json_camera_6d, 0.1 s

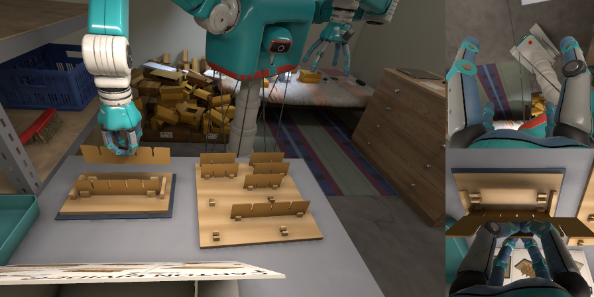R -227 4 538, -10 80 59, 77 44 -47, 2, tips 0 -8 122, 8 0 122, 0 7 122, -7 0 122. L 333 -271 746, -9 81 59, -74 34 -58, 126, tips 0 73 123, 73 0 123, 0 -73 123, -73 0 123. Base. Camera 486, 9 -81 -58
{"right": {"position": [-0.227, 0.004, 0.538], "rotation": [0.636, -0.405, 0.657, 0.765, 0.441, -0.469], "gripper": 0.002, "thumb": [0.000, -0.008, 0.122], "index": [0.008, 0.000, 0.122], "middle": [0.000, 0.007, 0.122], "ring": [-0.007, 0.000, 0.122]}, "left": {"position": [0.333, -0.271, 0.746], "rotation": [0.663, 0.488, -0.567, -0.743, 0.336, -0.579], "gripper": 0.126, "thumb": [0.000, 0.073, 0.123], "index": [0.073, 0.000, 0.123], "middle": [0.000, -0.073, 0.123], "ring": [-0.073, 0.000, 0.123]}, "base": [0.000, 0.000, 0.000]}

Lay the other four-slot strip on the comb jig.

{"right": {"position": [-0.255, 0.006, 0.552], "rotation": [0.636, -0.407, 0.656, 0.765, 0.443, -0.467], "gripper": 0.000, "thumb": [0.000, 0.005, 0.114], "index": [-0.012, 0.000, 0.108], "middle": [0.000, -0.012, 0.108], "ring": [0.013, 0.000, 0.108]}, "left": {"position": [0.333, -0.271, 0.746], "rotation": [0.663, 0.488, -0.568, -0.743, 0.336, -0.579], "gripper": 0.126, "thumb": [0.000, 0.073, 0.123], "index": [0.073, 0.000, 0.123], "middle": [0.000, -0.073, 0.123], "ring": [-0.073, 0.000, 0.123]}, "base": [0.000, 0.000, 0.000]}
